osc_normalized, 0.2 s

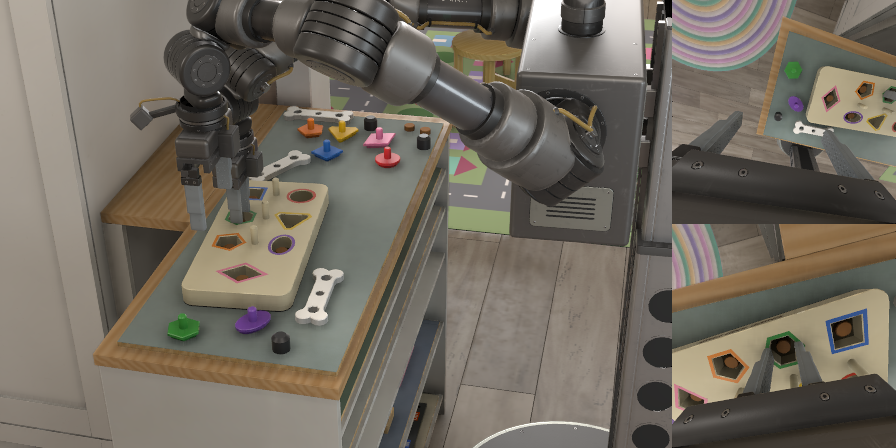R 612 9 53, 0 0 -100, -4 -100 0, 31. L 541 331 258, 0 0 -100, 0 -100 0, 110. Base. Camera 44 1634 1024, 20 -84 -51, -98 -22 -4

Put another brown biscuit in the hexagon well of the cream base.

[-0.032, -0.063, 0.123, 0.000, 0.000, 0.000, 0.44, 0.000, 0.000, 0.000, 0.000, 0.000, 0.000, -1.00, 0.000, 0.000, 0.000]
